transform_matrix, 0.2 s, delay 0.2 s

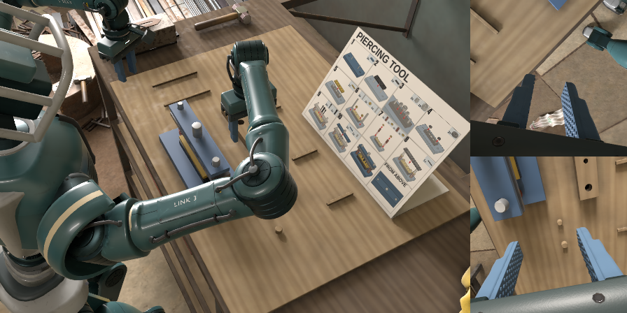R 460 -180 253, 0 0 -100, 96 -28 0, 60. L 392 201 230, 0 0 -100, -97 -25 0, 31. Base. Camera -82 -723 1065, 44 48 -76, 73 -68 -1
right matrix: 0.275 0.961 0.003 0.460 0.961 -0.275 0.001 -0.180 0.002 0.003 -1.000 0.253; gripper: 0.060
left matrix: 0.245 -0.969 0.000 0.392 -0.969 -0.245 -0.002 0.201 0.002 0.000 -1.000 0.230; gripper: 0.031
base: 0.000 0.000 0.000

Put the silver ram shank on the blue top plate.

right matrix: 0.276 0.961 0.002 0.463 0.961 -0.276 -0.004 -0.199 -0.004 0.003 -1.000 0.244
left matrix: 0.245 -0.969 0.000 0.392 -0.969 -0.245 -0.002 0.201 0.002 0.001 -1.000 0.230
